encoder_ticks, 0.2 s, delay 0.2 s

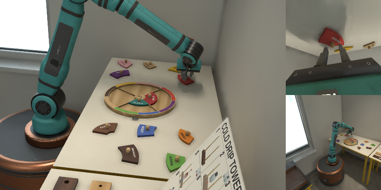R joints -21 13 108 46 69 -113, 637 376 40, -26 62 -74, -92 -38 0, 34. Base. Camera 1132 -1115 687, -39 80 -45, 88 46 6
1813,2196,3272,2569,2831,763,34,0,0,2048

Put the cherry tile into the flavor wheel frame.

1806,2200,3280,2574,2814,755,34,0,0,2048
